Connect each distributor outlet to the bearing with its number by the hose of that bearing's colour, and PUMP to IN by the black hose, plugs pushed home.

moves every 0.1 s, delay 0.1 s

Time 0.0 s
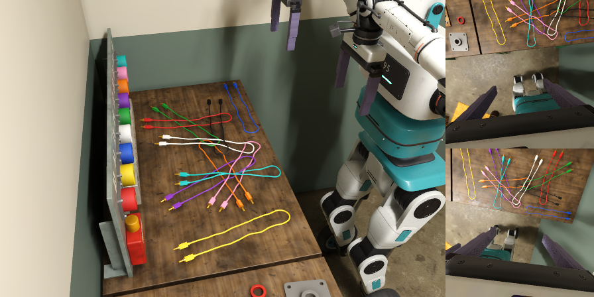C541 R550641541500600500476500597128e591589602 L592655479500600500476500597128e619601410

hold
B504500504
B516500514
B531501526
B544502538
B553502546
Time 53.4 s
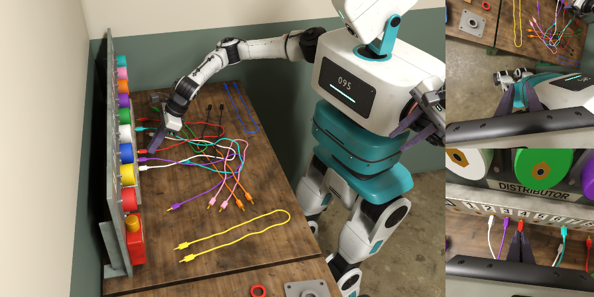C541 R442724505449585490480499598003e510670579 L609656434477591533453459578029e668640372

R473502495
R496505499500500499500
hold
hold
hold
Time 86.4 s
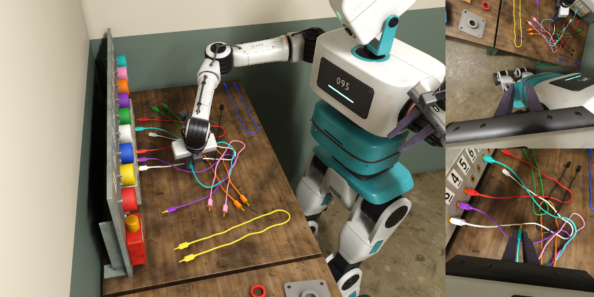C541 R476726494485589543595500532014e501653537 L608656434477591534453459578029e668640372

R480466544501489500500e499474547
R476478555501485499500
R476482557501482499500
R476482557501479500500
R477481557501478500500
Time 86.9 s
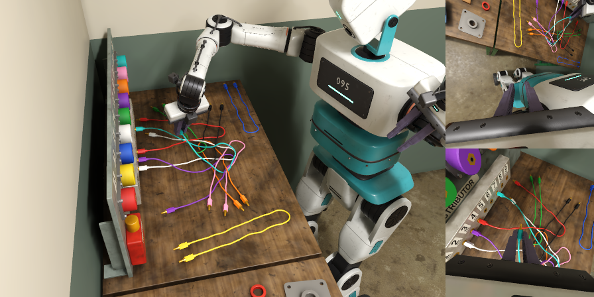C541 R467708516476589539585500552014e502640562 L608656434477591534453459578029e668641372

R478482557500477500500e527497565
R479482557500476500500e533499562
R480482556501475500500e537509558
R479482556501475500500
R479482557501475500500
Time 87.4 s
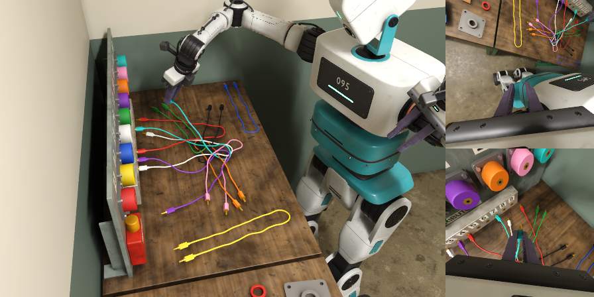C541 R455698547461589525554500584014e517641596 L608656434477591534453459578029e668640372

R480481556501474501500
R481481556501474501500
R482482556501474501500
R482483556501474500500
R480485553501474500500
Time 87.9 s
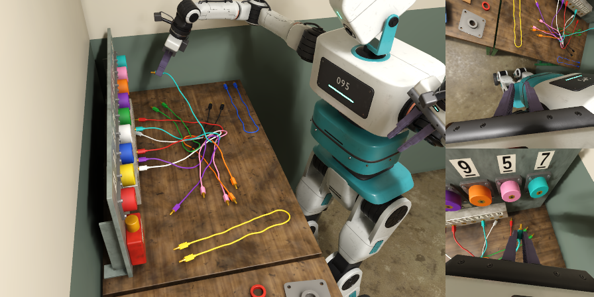C541 R445688578454589504509500600014e537648614 L608656434477591534453459578029e668640372

R471495536501481501500
R463506516501489501500
R467508502
R477504497501498501500
R489501497
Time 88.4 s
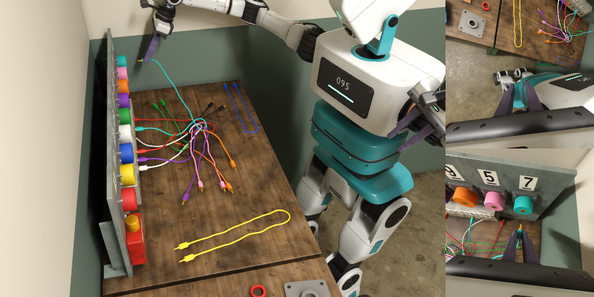C541 R430687594455589490480501598014e532646611 L608656434477591534453459578029e668640372

hold
hold
hold
hold
R492501498
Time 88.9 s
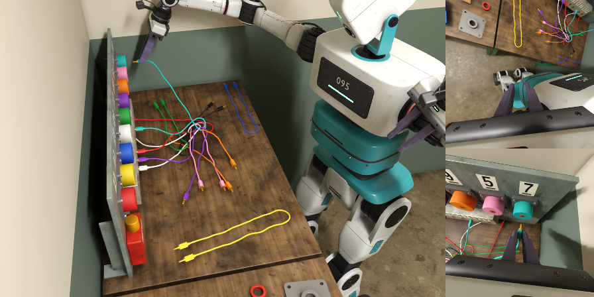C541 R427687593454588490479500598014e530645609 L608656434477591534453459578029e668640372

R485501497500499500500
R485501497
R489500498e493494492
R492499498
R493499499
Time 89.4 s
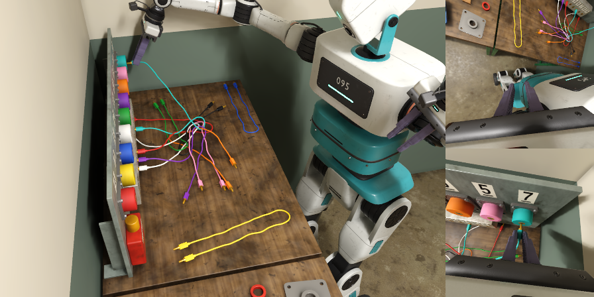C541 R420687592454588490479500598014e525643604 L608656434477591534453459578029e668640372

R492501498
R490501497
R491501497
hold
R494500498
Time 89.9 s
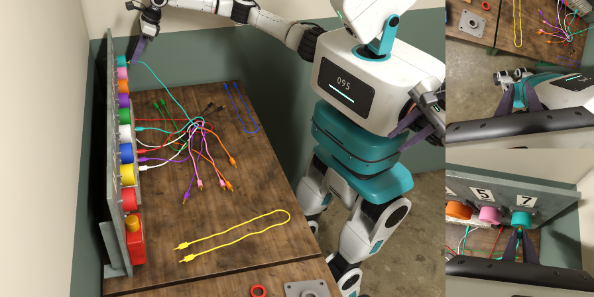C541 R419687592455589490479500598014e523642602 L608656434477591534453459578029e668640372

hold
hold
R488500497
R482500495
R478500494
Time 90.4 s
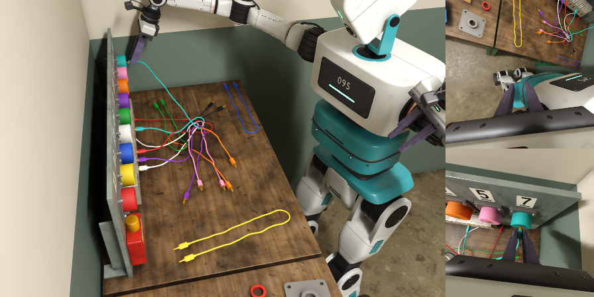C541 R419687592457590490478501598014e521641601 L609656434477591534453459578029e668640372

R475499493
R474499493
R478500495
R478500495
R478500495500500507500
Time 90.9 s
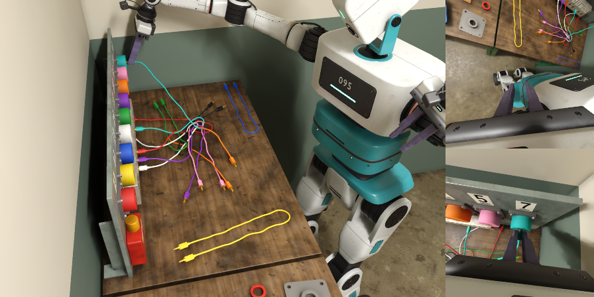C541 R417687591460591490478501598012e516640595 L609656434477591534453459578029e668640372

hold
hold
hold
R486501496
R494501498
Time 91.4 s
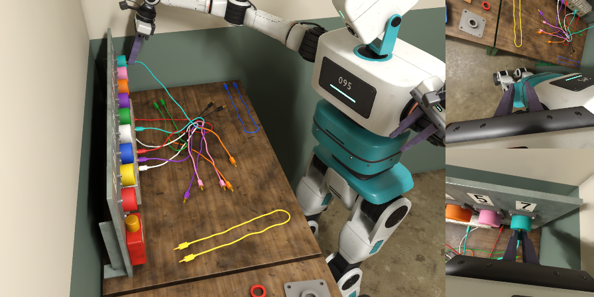C541 R417687591460591491479501598012e516640594 L609656434477591534453459578029e668640372

R498501498
R500501498499499504516
R500501498
R500501499
R501501501499500501500
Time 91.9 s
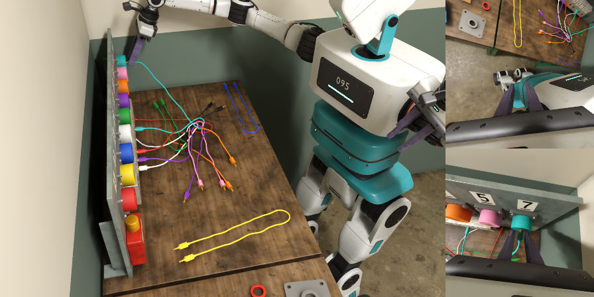C541 R417687591455589491478499598028e521641600 L608656434477591534453459578029e668640372

L500500500
R500500500
R499500498
R499500499
hold
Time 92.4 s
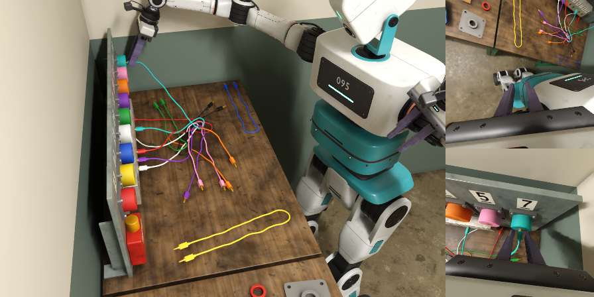C541 R417687591454588490478500598028e522642601 L608656434477591534453459578029e668640372

R501499500500500500494
R504492501
R508484501
R516479496501500497500
R523483488502500494500
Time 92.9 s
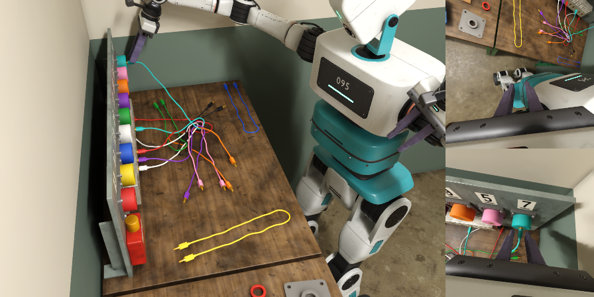C541 R420683591455589490479500598022e523641602 L608656434477591534453459578029e668640372

R520507476502500490500 L500500500
R513534467502501487500e487497486
R510549465503501487500e487500485
R510551468502500490500
R510553473501500493500
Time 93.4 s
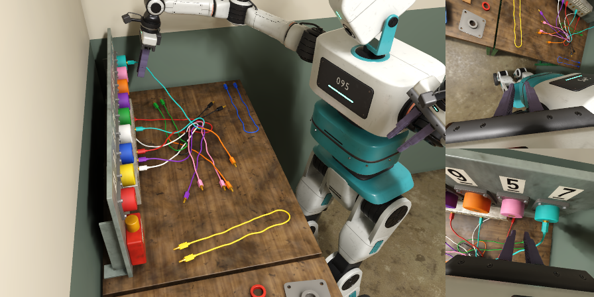C541 R429698575474596495479500598022e518641598 L608656434477591534453459578029e668640372

R507554478501500495500
R504552483501500497500
R503547488500500498500
R502535493
R501521497
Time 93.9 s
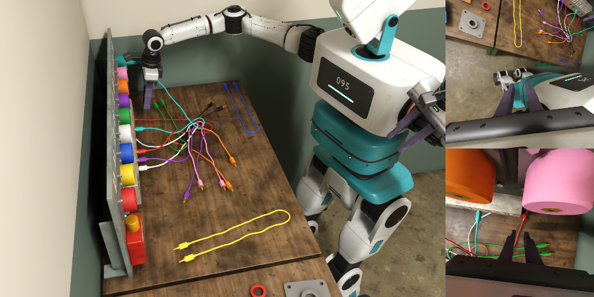C541 R431722567480598496479500598022e515647594 L608656434477591534453459578029e668640372

R500509499
hold
hold
hold
hold
R498506501500504500500e497498496 Le499500500
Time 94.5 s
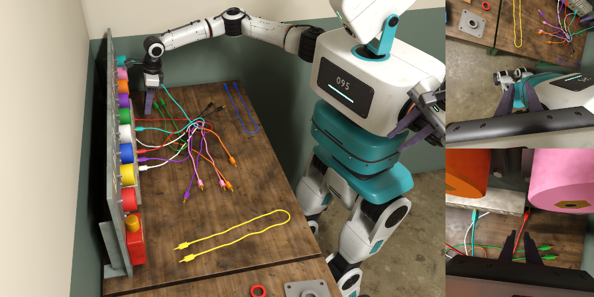C541 R431726566480598496479500598022e515649594 L608656434477591534453459578029e668640372

R495513502500507500500
R494520501500508500500
R494523502500509500500
R496519501500506500500
R499512500
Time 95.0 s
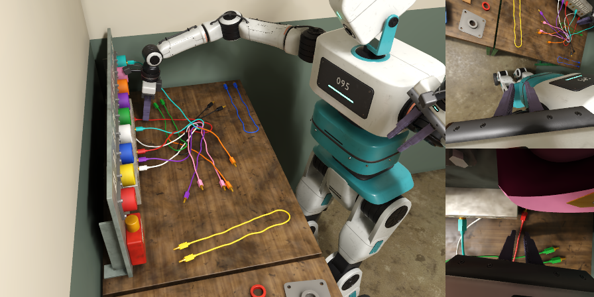C541 R429735567480598499492500600022e512650590 L608656434477591534453459578029e668640372

R500506500
R500502500500500500500
hold
R500500500500500500478
hold
hold
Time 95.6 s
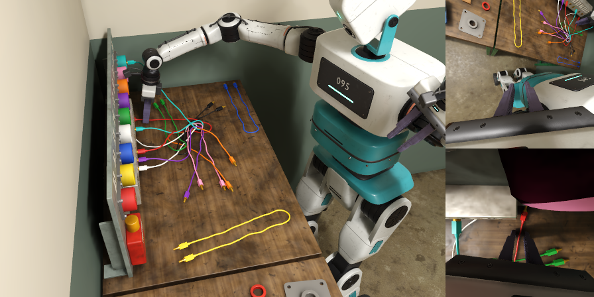C541 R429737567480598499493500600022e512651589 L608656434477591534453459578029e668640372

hold
hold
hold
hold
hold
R506494499
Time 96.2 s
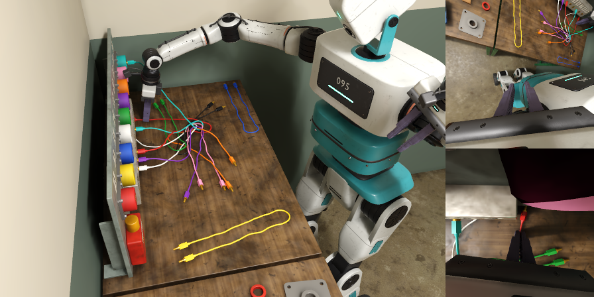C541 R429737567480598499493500600003e512651589 L608656434477591534453459578029e668640372

R512485498500500501500
R517470497499498503500
R520456495499496504500
R519448492499495504500
R516447488499494505500
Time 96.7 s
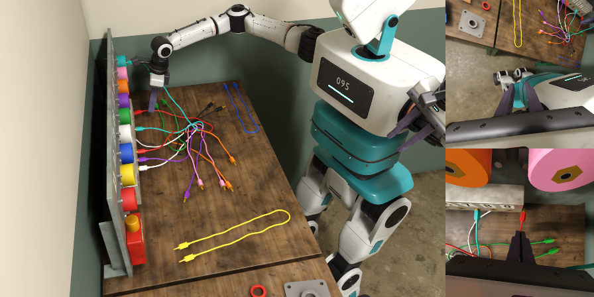C541 R436722565474597497489500599003e519648599 L608656434477591534453459578029e668640372

R515451478499494505500
R515457467499495504500
R515467456500497504500e495491494
R515476449499498503500e490489489
R515484446499498503500e486489484
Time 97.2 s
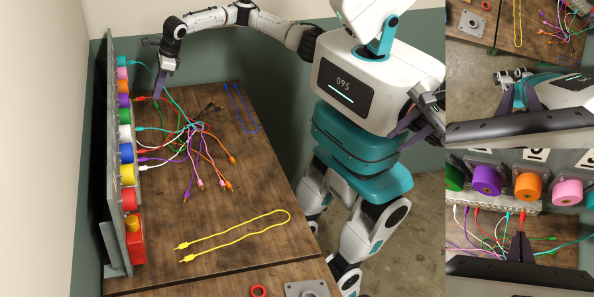C541 R445699548466594494481499598003e523644603 L608656434477591534453459578029e668640372

R514489445499499502500
R514492444499499502500
R514495443
R513496443499500502500e480490467
R512497443e481488463
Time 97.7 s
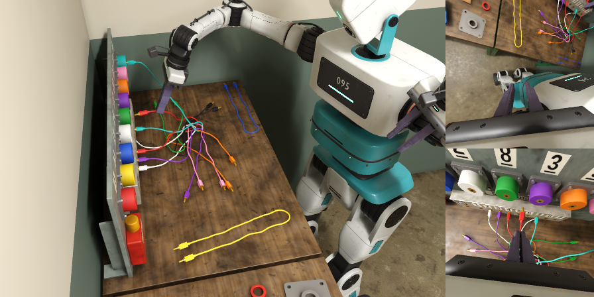C541 R453694515462592492480500598003e512637587 L608656434477591534453460578029e668640372

R512498442499500502500e482489459
R511499442
R510501443
R509502442499499501500
R508504442e492496449
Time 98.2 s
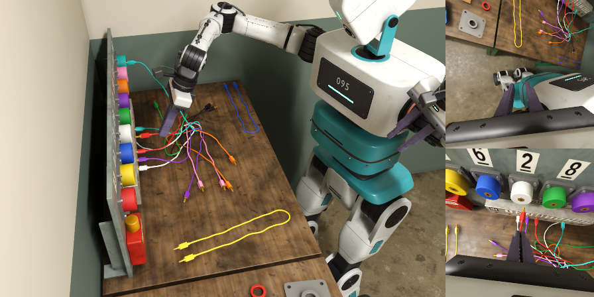C541 R458693487460591492480500598003e504634567 L608656434477591534453460578029e668640372

R507505443499500501500e496496448
R506509443
R504513443
R503518445
R503526451
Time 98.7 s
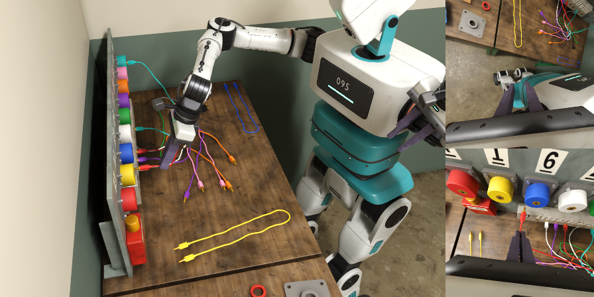C541 R461698456460591492480500598003e502634538 L608656434477591534453460578029e668640372

R502538465
R503549481499500502500e504521481
R511552495499500503500
R521549502499499504500
R528542506499499504500
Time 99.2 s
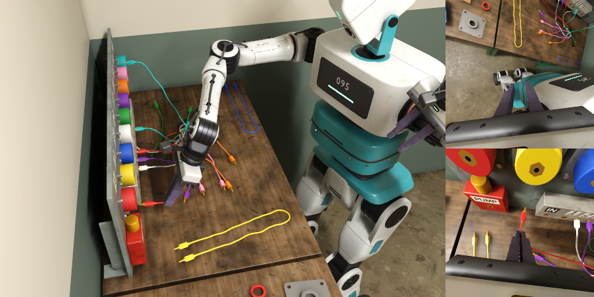C541 R465722443457590492480500598003e505645521 L608656434477591534453459578029e668640372

R531533507499500504500
R525521507499501504500
R517512505
R508505502
R502502500500500500500
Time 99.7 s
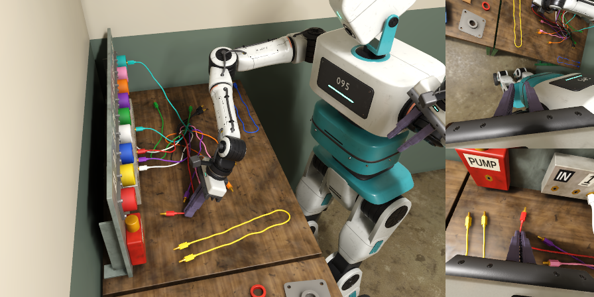C541 R477735446451587490480500598003e504652523 L608656434477591534453459578029e668640372

hold
hold
hold
hold
hold
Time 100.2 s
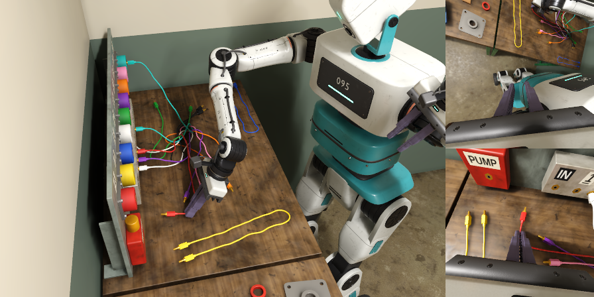C541 R477735446451587490480500598003e504652523 L608656434477591534453459578029e668640372

hold
hold
hold
hold
R500500501501500497500
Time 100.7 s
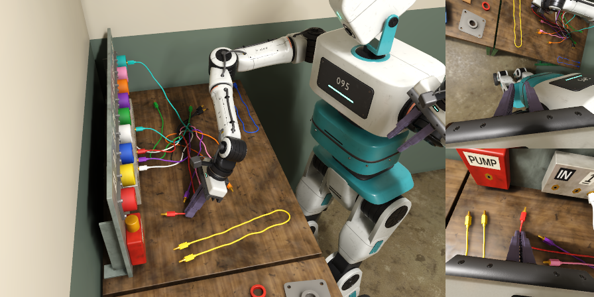C541 R477735446451587490480500598003e504652523 L608656434477591534453459578029e668640372

R500501501501501493500
R499503501502503488500e501499496
R499504500503504485500
R499502500502503487500
R500502501501501491500
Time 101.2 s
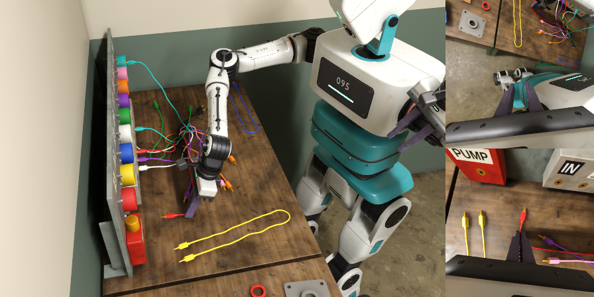C541 R477736446468595495484500599003e505652522 L608656434477591534453459578029e668640372

R500500500
hold
hold
hold
R500500500500500500521
hold
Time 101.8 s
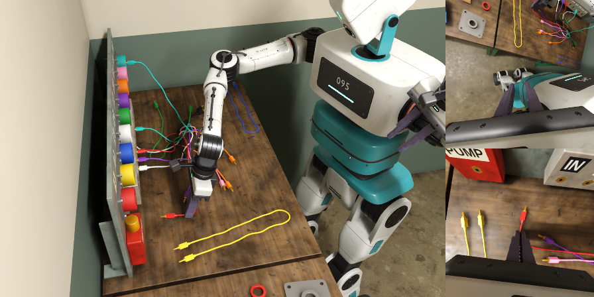C541 R477736446473596496484500599003e505653521 L608656434477591534453459578029e668640372

hold
hold
hold
hold
R500499500500501500504
R499494500
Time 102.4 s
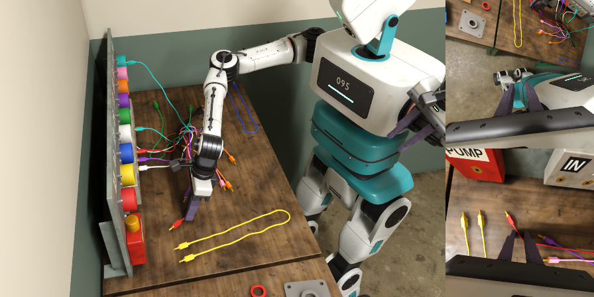C541 R477736446473596496484500599024e505653521 L608656434477591534453459578029e668640372

R497487500500500502500
R489478499499501508500
R482473497498502514500
R477476497497503518500
R476484497497503519500
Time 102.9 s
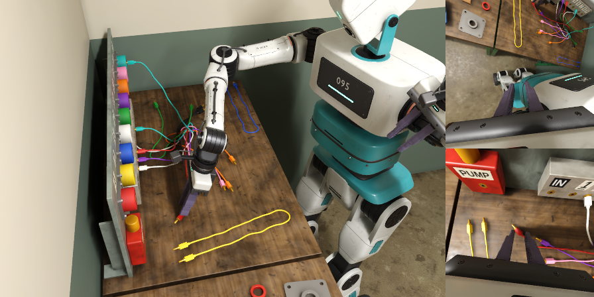C541 R472728445462592495486500599028e504649522 L608656434477591534453459578029e668640372

R482494497498502514500e502496494
R491501498499501508500e502498494
R496502499
hold
hold
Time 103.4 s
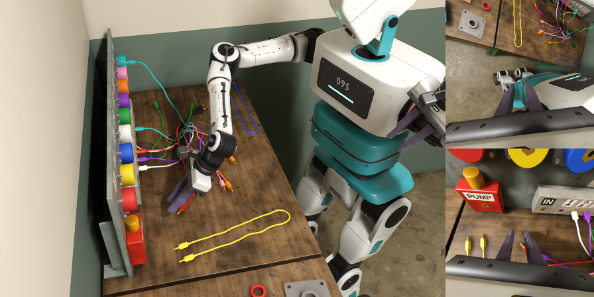C541 R465724444443582494490500599028e505647520 L608656434477591534453459578029e668640372

hold
hold
R501500502500495500500
R503500505500488500500
R505500507500481500500
R508500508500476500500
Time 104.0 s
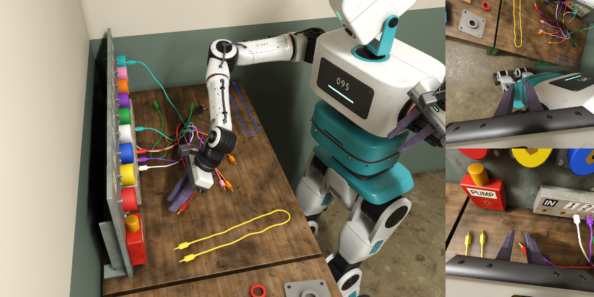C541 R466724446444582487478500597028e504646524 L608656434477591534453459578029e668641372

R509501509500473500500e492494540
R510501509500473500500e495493538
R509501509500473500500e497495536
R509503509500473500500
R508506509500475500500
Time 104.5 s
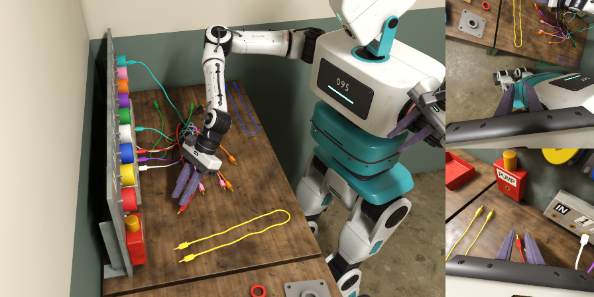C541 R470725450457582462433500575028e500644545 L608656434477591534453459578029e668641372

R508513508500479499500
R505519504500487499500
R502524501
R500521501
R500513500500500500472
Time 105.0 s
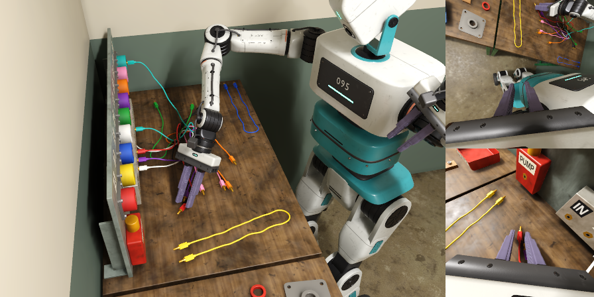C541 R473734453469582452417501555028e500647554 L608656434477591534453459578029e668641372

R500506500
hold
hold
hold
hold
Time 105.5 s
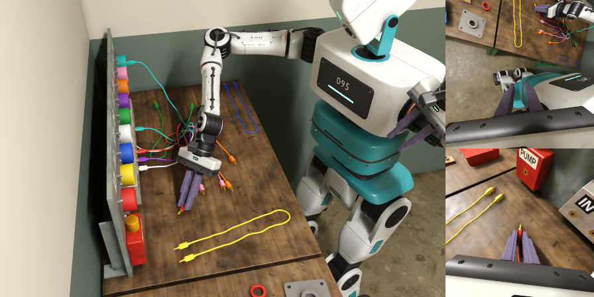C541 R473736453469582452417500555014e500649553 L608656434477591534453459578029e668640372

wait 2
R500489500e500490500 Le500500500
R500476500
R500460500
R500449498500502500500
R501451490499510499500e502475493
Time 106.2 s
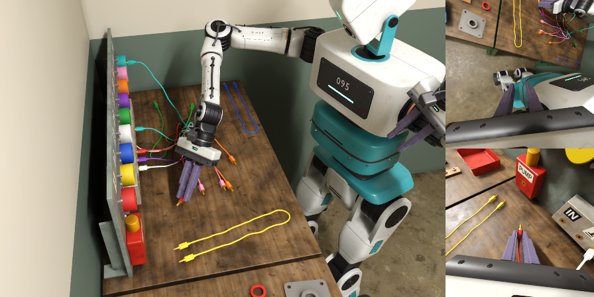C541 R473723453468582452417500556014e500643555 L608656434477591534453459578029e668640372

R502459481497519498500e502478477
R503463473496524499500
R503462469496526499500
R503458466495526499500
R503456465494525500500
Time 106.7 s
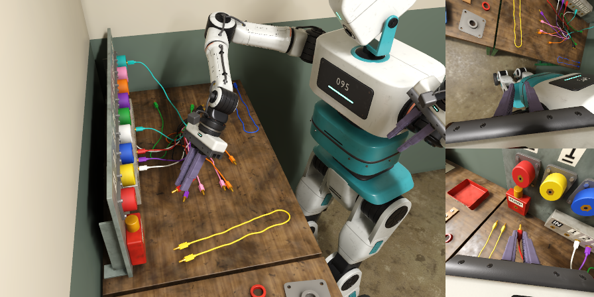C541 R474701441454580462444506583014e502632542 L608656434477591534453459578029e668641372

R503459464493525500500e517482450
R500466464492523499500e519487453
R485484471493516500500e513501465
R469503480495508500500e506511478
R468508489
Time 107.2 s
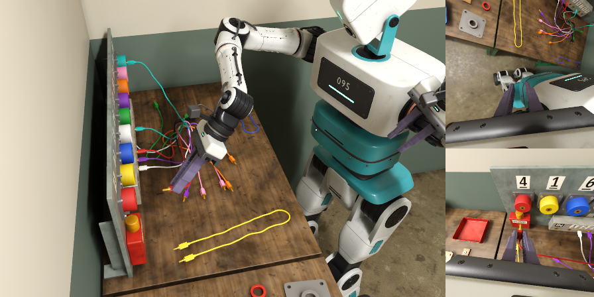C541 R471685423442577474479517596014e510626517 L608656434477591534453459578029e668640372

R478503494
R490500497
hold
hold
hold
